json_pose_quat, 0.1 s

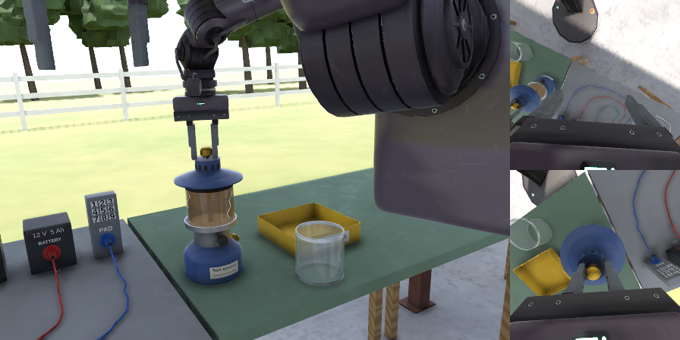R 575 -58 274, 0 0 -100, 72 70 0, 33. L 405 263 467, 0 0 -100, 0 100 0, 110. Base. Camera -54 536 452, 62 -75 -25, -78 -63 -4
{"right": {"position": [0.575, -0.058, 0.274], "rotation": [0.002, 0.390, 0.921, 0.001], "gripper": 0.033}, "left": {"position": [0.405, 0.263, 0.467], "rotation": [0.001, 0.000, 1.000, -0.002], "gripper": 0.110}, "base": [0.000, 0.000, 0.000]}

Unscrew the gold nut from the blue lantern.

{"right": {"position": [0.572, -0.062, 0.260], "rotation": [0.003, 0.545, 0.838, 0.000], "gripper": 0.034}, "left": {"position": [0.405, 0.262, 0.467], "rotation": [0.001, 0.000, 1.000, -0.001]}, "base": [0.000, 0.000, -0.002]}
